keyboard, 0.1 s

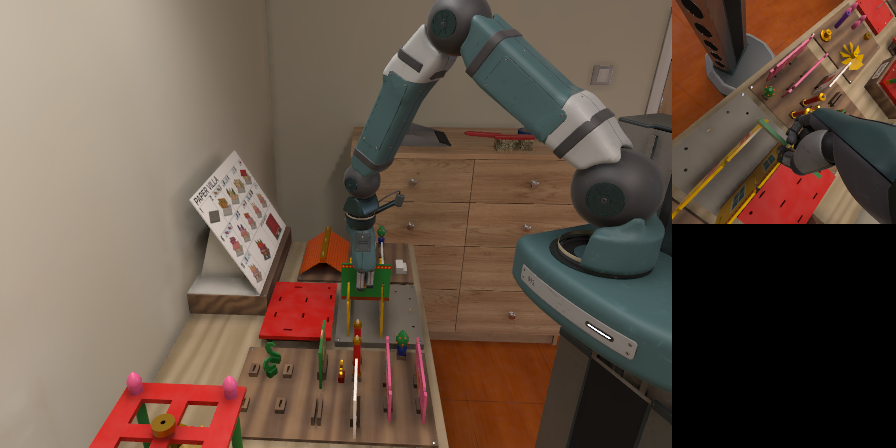R 60 570 988, -1 78 62, -3 62 -78, 0, tips 19 58 116, 22 64 94, 5 67 98. Base. Camera 745, 0 42 91, 100 1 0

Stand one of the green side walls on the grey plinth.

> f2
